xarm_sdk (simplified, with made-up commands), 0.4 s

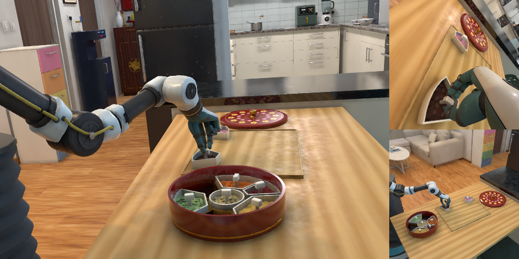R 667 -214 833, 4 -17 -99, 96 29 -1, 20, tips 15 29 124, 23 64 126, 7 65 125, -10 40 66, -21 39 59. Base. Camera -219 -863 1215, 76 58 -28, 59 -80 -8
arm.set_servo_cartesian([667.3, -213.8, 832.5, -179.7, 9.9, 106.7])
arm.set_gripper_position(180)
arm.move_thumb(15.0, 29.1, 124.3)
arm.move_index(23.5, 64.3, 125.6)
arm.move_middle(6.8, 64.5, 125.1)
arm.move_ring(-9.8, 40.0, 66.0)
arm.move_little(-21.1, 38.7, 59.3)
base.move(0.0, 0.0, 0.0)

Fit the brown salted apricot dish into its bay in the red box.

arm.set_servo_cartesian([667.9, -213.9, 823.8, -179.7, 10.0, 106.7])
arm.set_gripper_position(136)
arm.move_thumb(15.0, 31.9, 123.8)
arm.move_index(23.4, 61.4, 125.0)
arm.move_middle(6.1, 61.5, 124.4)
arm.move_ring(-9.8, 41.0, 65.9)
arm.move_little(-20.8, 38.6, 59.2)
